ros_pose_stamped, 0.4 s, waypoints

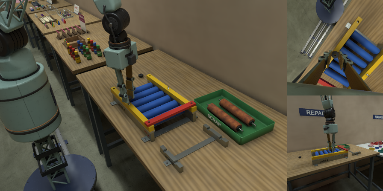R 421 -430 131, 0 0 -100, 89 46 0, 30. Base. Camera 71 -1301 715, 37 76 -54, 86 -49 -10
pose: {position: {x: 0.4206, y: -0.4302, z: 0.1311}, orientation: {x: -0.519, y: -0.855, z: 0.000, w: 0.000}}
gripper: {position: 0.0302}
base: {forward: 0.0000, left: 0.0000, turn_left: 0.000}

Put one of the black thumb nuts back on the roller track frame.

pose: {position: {x: 0.4212, y: -0.4297, z: 0.1144}, orientation: {x: -0.519, y: -0.855, z: -0.001, w: 0.000}}
gripper: {position: 0.0002}
base: {forward: 0.0001, left: 0.0002, turn_left: 0.000}
